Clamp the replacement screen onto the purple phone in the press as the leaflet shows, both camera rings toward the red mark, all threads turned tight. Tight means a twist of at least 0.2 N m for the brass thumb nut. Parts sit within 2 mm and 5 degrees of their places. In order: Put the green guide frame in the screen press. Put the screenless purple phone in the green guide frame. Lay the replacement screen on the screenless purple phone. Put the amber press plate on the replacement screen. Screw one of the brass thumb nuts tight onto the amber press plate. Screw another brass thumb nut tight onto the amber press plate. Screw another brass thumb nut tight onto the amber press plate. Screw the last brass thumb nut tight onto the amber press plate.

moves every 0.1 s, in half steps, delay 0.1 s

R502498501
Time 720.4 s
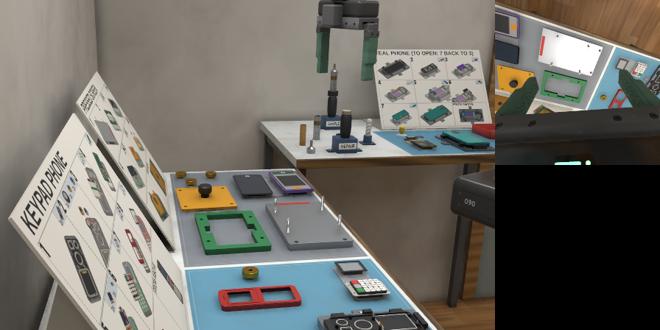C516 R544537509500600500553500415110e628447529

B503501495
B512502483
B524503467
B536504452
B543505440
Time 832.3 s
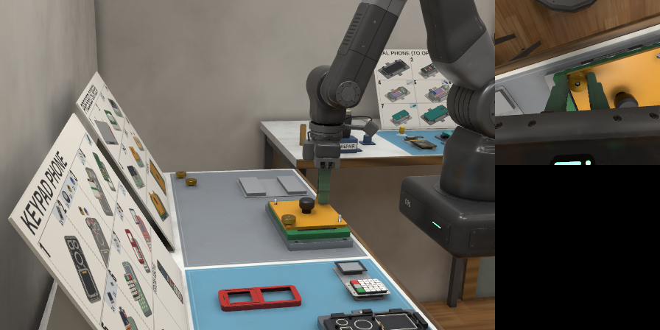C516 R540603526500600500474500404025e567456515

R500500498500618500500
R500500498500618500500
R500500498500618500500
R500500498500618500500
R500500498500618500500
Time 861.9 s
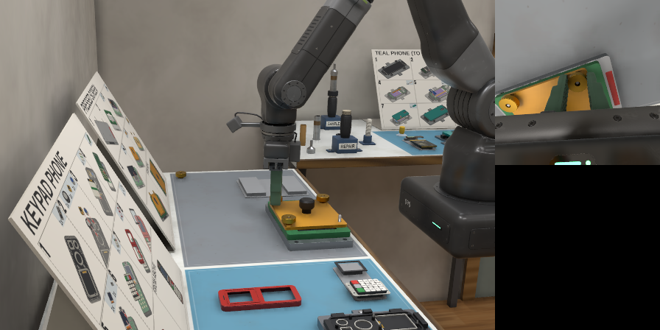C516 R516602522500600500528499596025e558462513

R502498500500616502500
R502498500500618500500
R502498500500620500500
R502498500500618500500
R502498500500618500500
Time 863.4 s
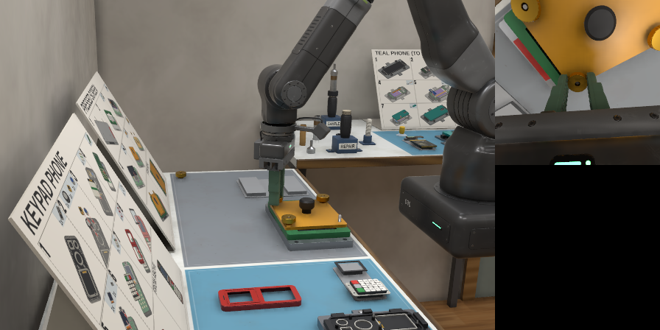C516 R516602521500600500452500412025e558462513

R502500500500618500500
R502500500500618500500
R502500500500618500500
R502500500500618500500
R502500500500618500500
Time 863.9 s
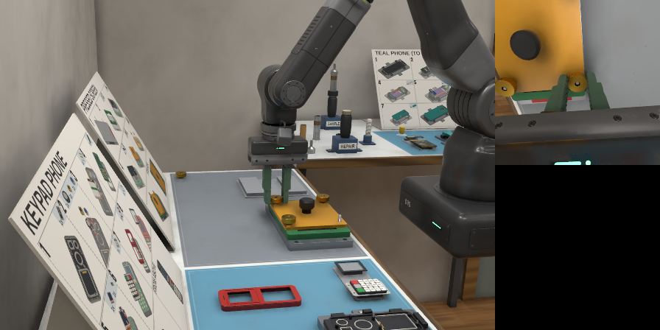C516 R516602521500600500400500505025e558462513

R502500500500618500500
R502500500500618500500
R502500500500610500500
R502500500500568500500
R502500500500524500500
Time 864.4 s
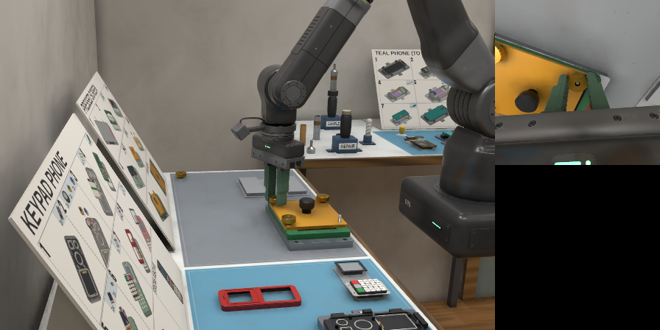C516 R516602521500600500454500589025e558462514

hold
hold
R502500500500500500510
R502500500500500500508
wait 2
R502498500500492500500
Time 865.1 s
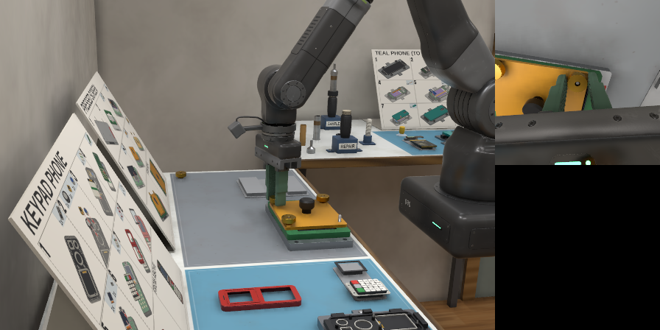C516 R516603521500600500458500591033e558462514

R502498500500450500500
R500498500500406500500
R500498500500386500500
R502498500500382502500
R502500500500382502500
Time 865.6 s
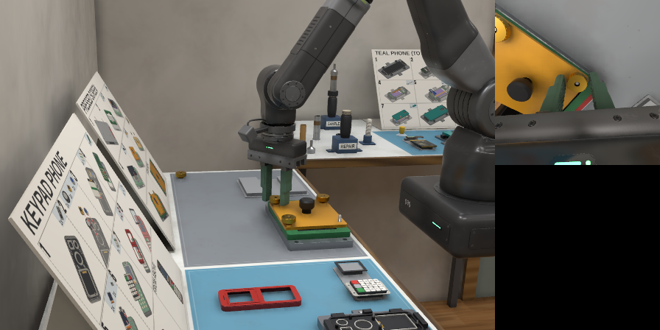C516 R515602521500600500409500542033e558462513

R502500500500382500500
R502498500500382500500
R502498500500382500500
R502498500500382500500
R502500500500382500500
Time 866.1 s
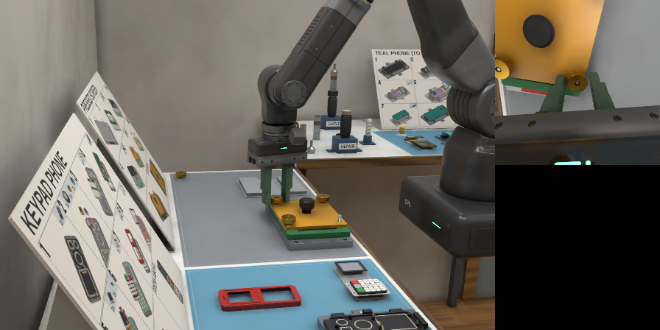C516 R516602521500600500423500437033e558462513

R502500500500382500500
R502498500500382500500
R502498500500382500500
R502498500502382500500
R502500500502382500500
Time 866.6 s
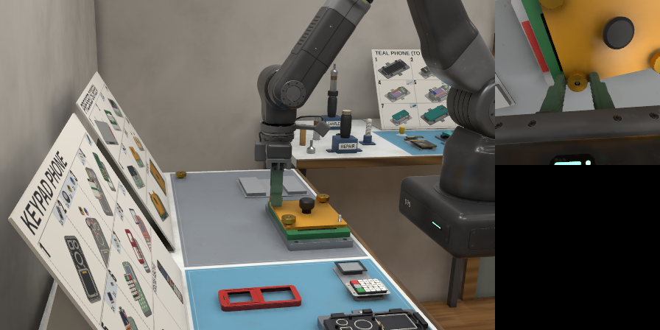C516 R516602522500600500523500403033e558462513

R502500500500382500500
R502498500500382500500
R502498500500382500500
R502498500500382500500
R500500500500384500500
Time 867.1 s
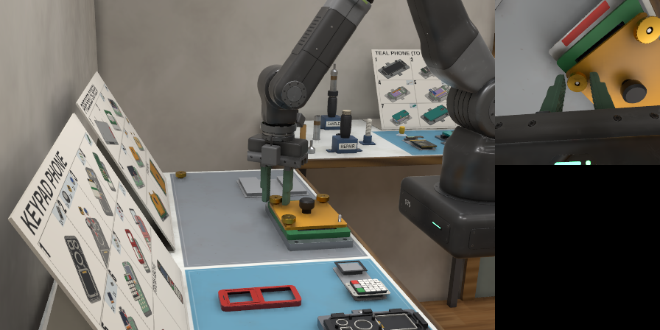C516 R516602521500600500598500479033e558462513

R500498500500382500500
R502498500500382500500
R502498500500382500500
R502500500500382500500
R502500500500382500500
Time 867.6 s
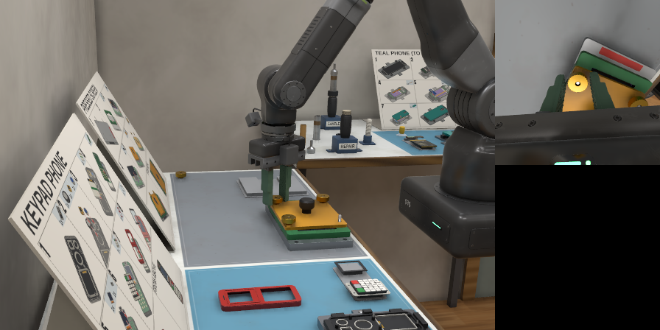C516 R515602521500600500562499579033e558462513

R502498500500390500484
R502498500500432500500
hold
R502500500500496500500
hold
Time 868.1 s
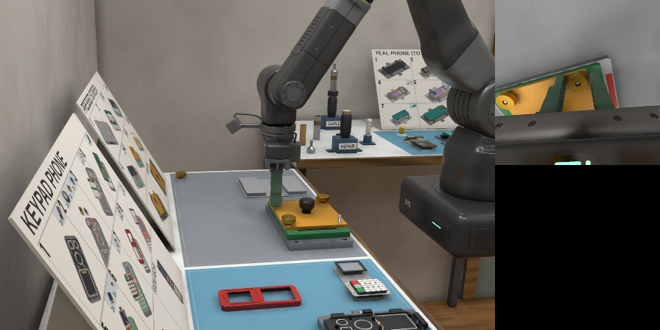C516 R516602521500600501503499600025e558462513

hold
R502498500500510502490
R502500500500550502490
R502500500500594500500
R502500500500614500500
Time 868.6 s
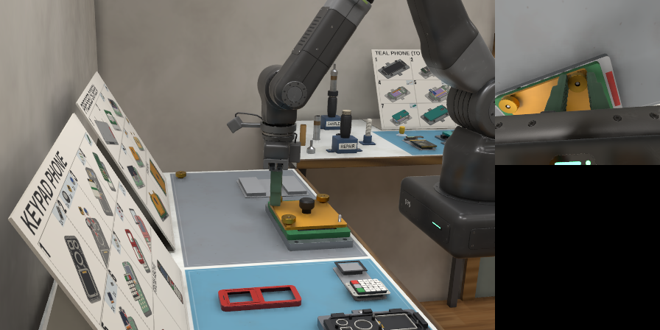C516 R515602522500600501528499596025e558462513

R502500500500618500500
R502500498498618500500
R502500498500618500500
R502500498500618500500
R502500498500618502500
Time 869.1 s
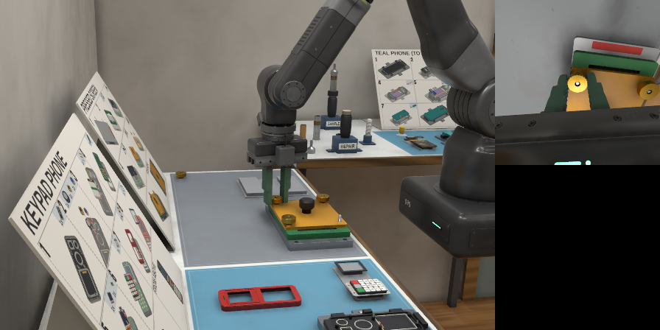C516 R516602522500600501599500517025e558462513

R502500498500618502500
R502500500500618500500
R502500500500618500500
R500500500500618502500
R500500500500618502500
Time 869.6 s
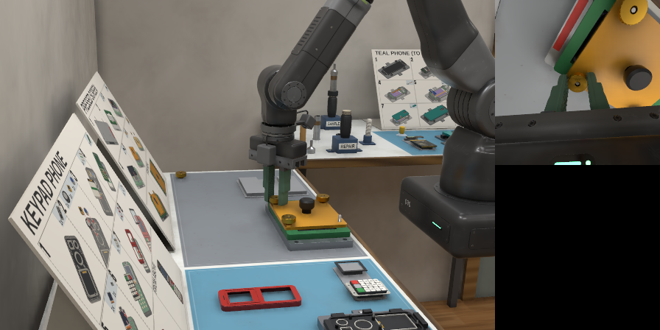C516 R516603522500600501558500419025e558462513

R500500500500618500500
R500500500500618500500
R500500500500618502500
R500500500500618502500
R500500500500618502500
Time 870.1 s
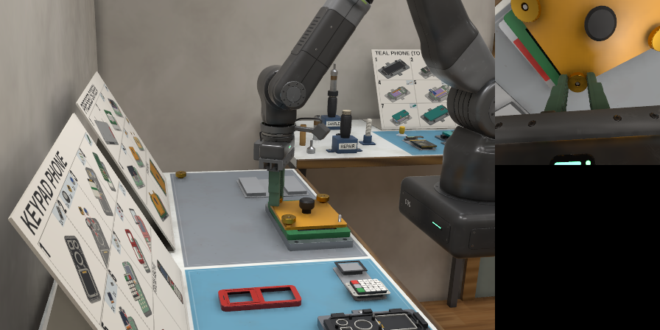C516 R516603521500600500452500412025e558462513

R500500500500618500500
R502500500500618500500
R502500500500618502500
R502500500500620502500
R502500500500618500500
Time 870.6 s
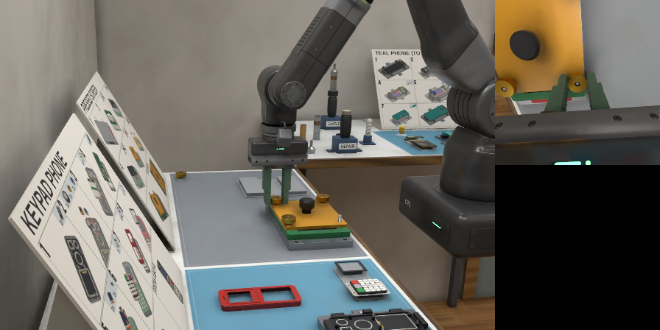C516 R516603521500600500400500505025e558462513

R502500500500618500500
R502500500500618500500
R502500500500610500500
R502500500500568500500
R502500500500524500500
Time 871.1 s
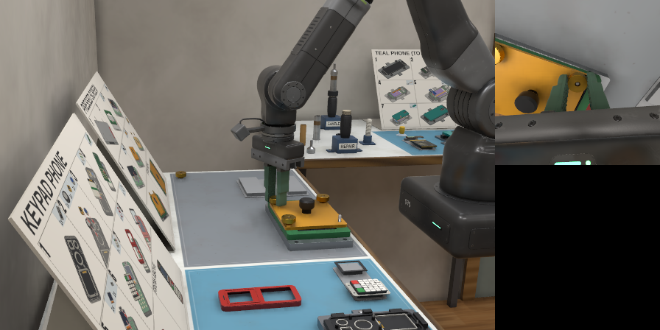C516 R516603521500600500454500589025e558462513

hold
hold
R502500500500500500510
R502500500500500500508
hold
hold
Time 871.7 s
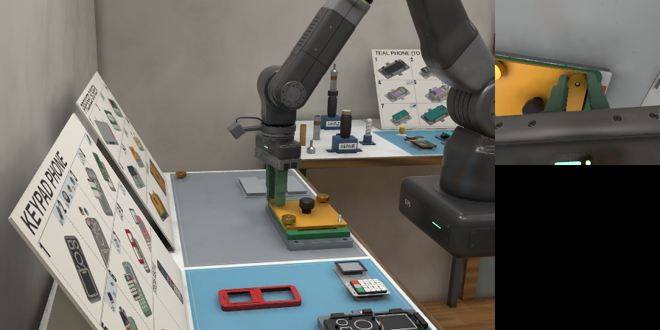C516 R516603521500600500458500591034e557462513

R502498500500492500500
R502498500500454500500
R502498500500414502500
R502500500500394502500
R502498500500392500500
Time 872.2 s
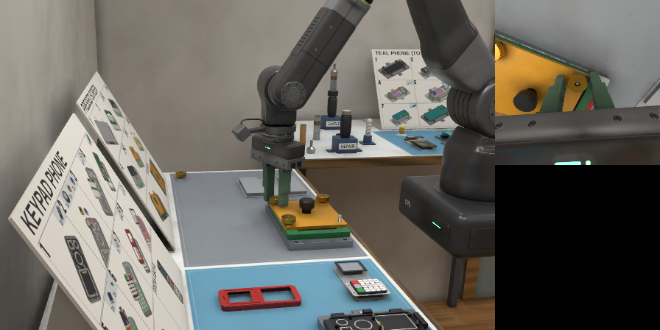C516 R516603521500600500424500564033e558462513

R500498500500392500500
R500498500500392500500
R502500500500390500500
R502500500500390500500
R502498500500392500500
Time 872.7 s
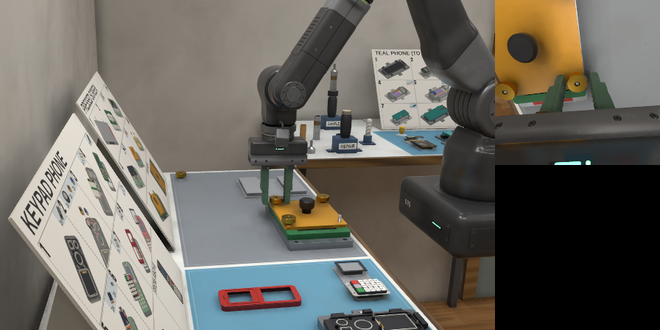C516 R516603521500600500406500467033e557462513

R502498500500392500500
R502498500500392500500
R502500500500392500500
R502500500500390500500
R502498500500398500484
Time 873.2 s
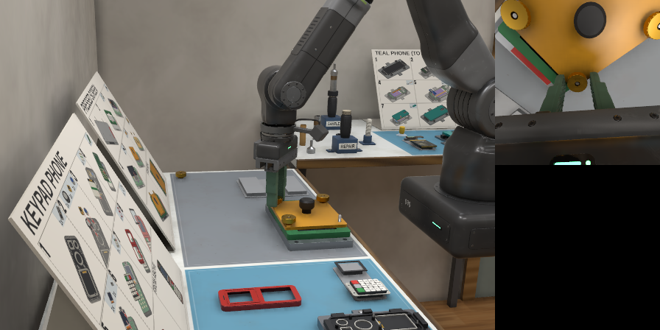C516 R516603521500600500480500402033e557462513

R502498500500438500500
R502498500500478500500
hold
hold
hold
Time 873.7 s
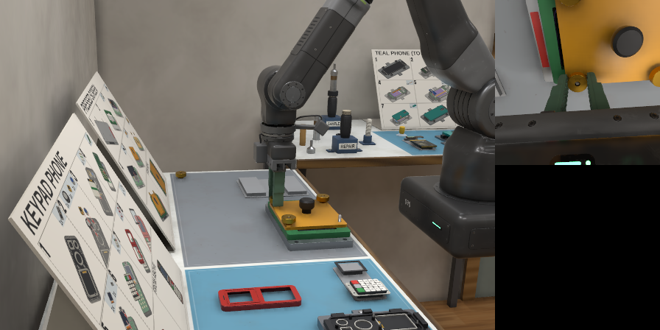C516 R516603521500600500519500402025e557462513

R502500500500508500490
R502500500500546500500
R502500500500588500500
R502500500502606500500
R502498500502608500500
